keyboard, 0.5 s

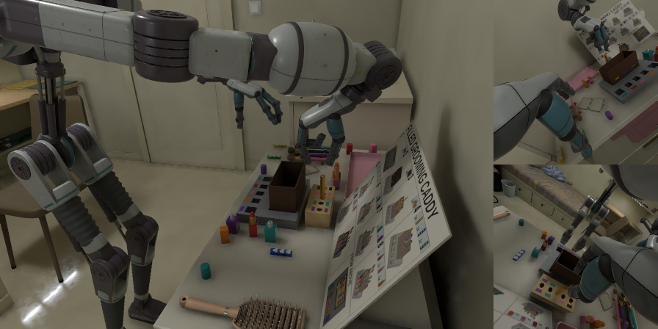R 154 367 768, 0 100 0, -95 0 32, 18, tips 21 31 153, 23 84 155, 9 55 93. L 9 371 1094, 20 97 -10, -86 22 47, 119, tips 22 14 152, 30 -130 154, 6 -130 154. Base. Camera 528, -3 44 90, 100 7 0

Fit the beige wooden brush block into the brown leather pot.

R> d11 s5 x1
